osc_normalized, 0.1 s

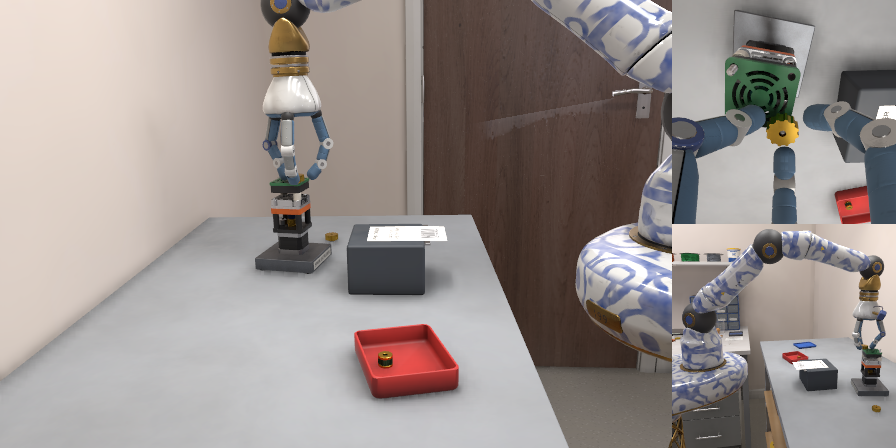R 527 -316 160, 0 2 -100, -60 80 2, 33, tips 0 -24 146, 22 12 147, -21 13 147. Base. Camera 699 593 322, -24 -94 -26, -97 26 -4

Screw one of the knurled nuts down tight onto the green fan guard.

[0.000, 0.000, 0.000, 0.000, 0.000, 0.000, 0.62, 0.000, 0.016, 0.000, -0.012, -0.006, 0.000, 0.016, -0.010, -0.003, 0.000, 0.000, 0.000]
